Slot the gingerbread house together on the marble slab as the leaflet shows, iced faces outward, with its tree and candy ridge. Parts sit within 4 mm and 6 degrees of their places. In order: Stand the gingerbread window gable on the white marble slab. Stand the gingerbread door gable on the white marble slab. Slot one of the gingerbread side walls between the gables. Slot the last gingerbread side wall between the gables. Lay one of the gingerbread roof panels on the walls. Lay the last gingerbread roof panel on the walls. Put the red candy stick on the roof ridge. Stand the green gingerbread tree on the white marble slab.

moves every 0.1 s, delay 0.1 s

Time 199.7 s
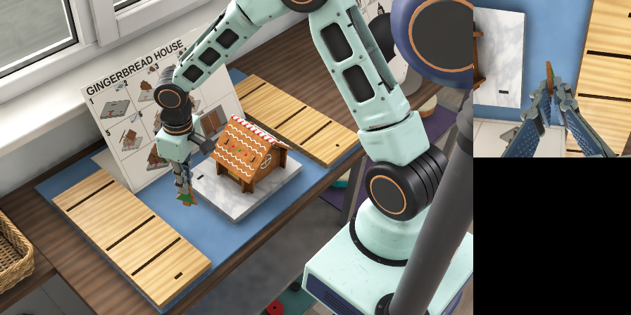C546 R476729458500600500468500405006e536597443

R501501533500458501500
R502501532500458500500
R502502531501460500500
R503503530501462500500e514516524
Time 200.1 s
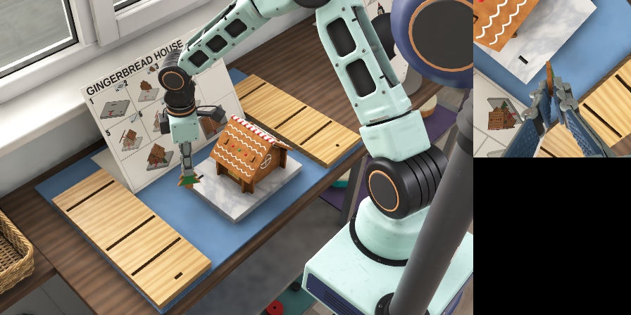C546 R477729472500600500529500404006e542602454

R506504526500468500500e514515521
R508506522500476501500
R509508515501484501500
R510508508501491500500
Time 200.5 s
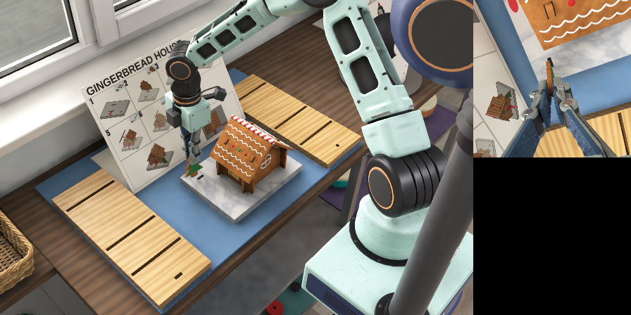C546 R480732483500600501567501425006e547609463

R508507503
R506504502
R503502501
hold
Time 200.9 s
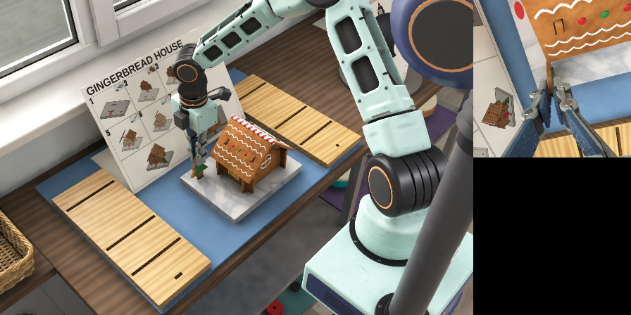C546 R483734484500600501570501429006e549609464

hold
R500501500
R501502500
R501504500
R501506500
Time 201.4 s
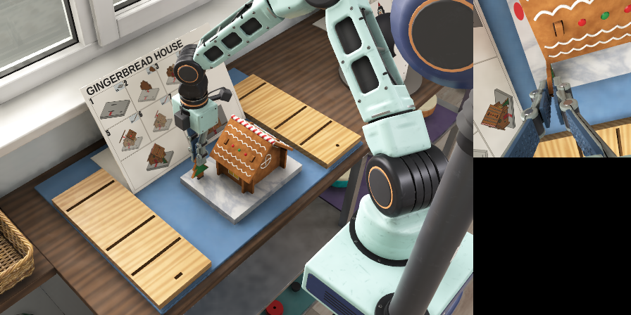C546 R483735484500600501570501429006e549610464

R500508500
R500509500
R500509501
R500507500
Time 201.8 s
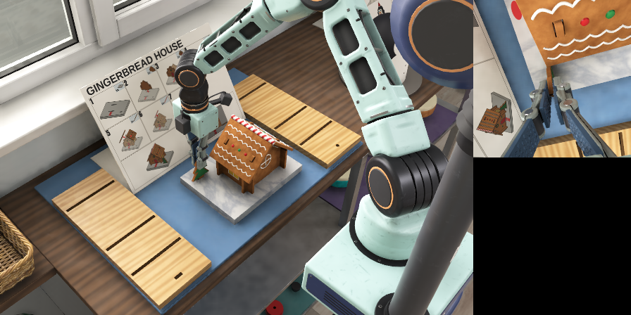C546 R483738484500600501570501429006e548611465

hold
hold
R500502500500501500528
hold
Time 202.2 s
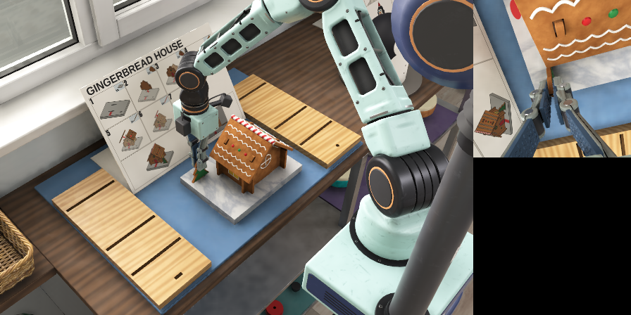C546 R483739484500600501570501429006e548612466

hold
hold
hold
hold
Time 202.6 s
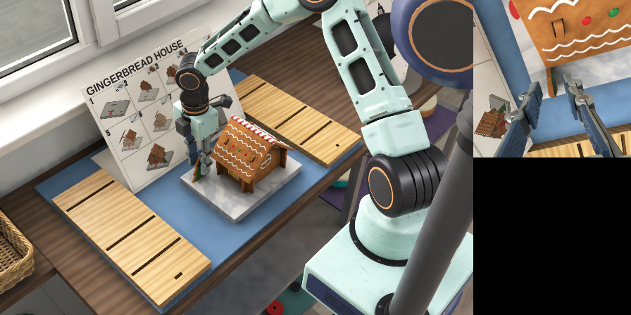C546 R483740484500600501569501428034e548612466

R500498500
R500494500
R500487500
R501480500
R502471498
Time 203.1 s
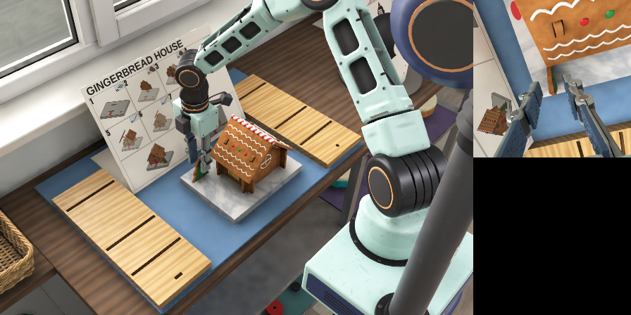C546 R483737485500600501569501428034e548611465

R504462496
R506454493499499500540
R510448491499500499540e523473482
R512448489500500499540
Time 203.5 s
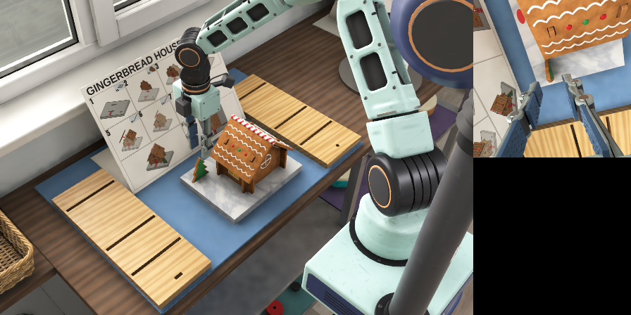C546 R485721483499600501570501428035e554601459

R511451489500500500540
R509462491499500500533
R506474494499500499500
R503486497
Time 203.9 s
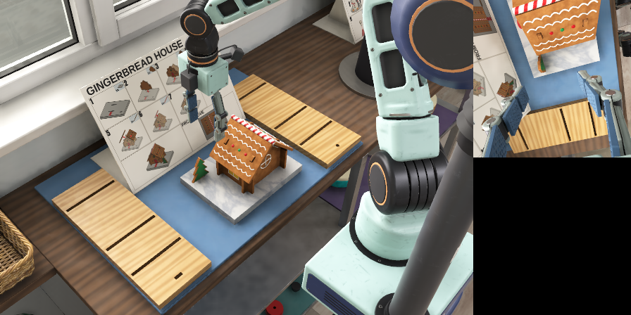C546 R490700478499600502570502428085e563590449

hold
hold
hold
R500500500
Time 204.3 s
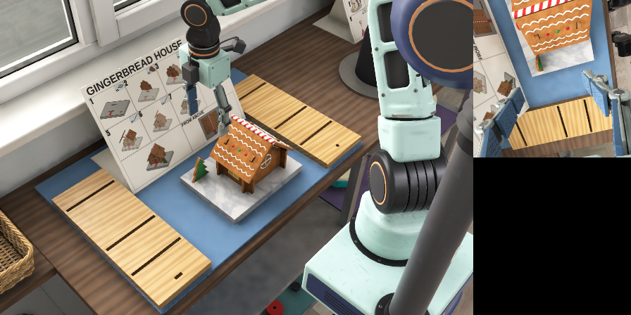C546 R491697477500600501570501428090e564589447

hold
hold
hold
hold
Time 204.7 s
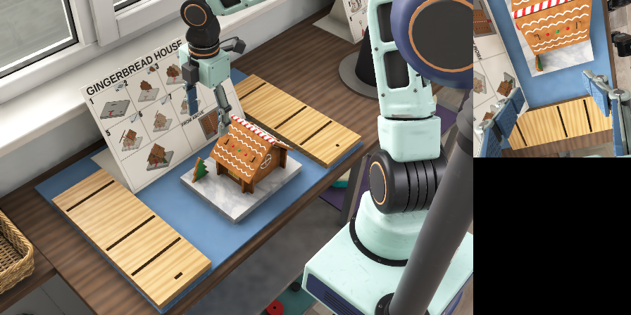C546 R491697477500600501570501428090e564589447

hold
hold
hold
hold
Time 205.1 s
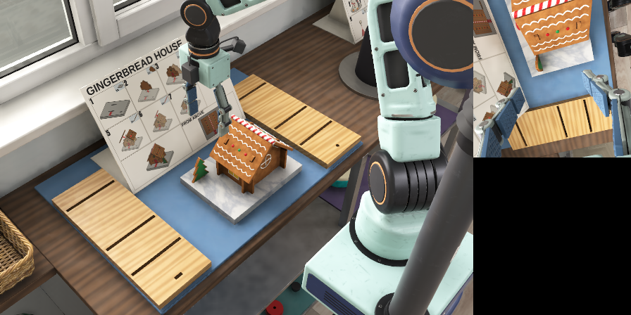C546 R491697477500600501570501428090e564589447

done
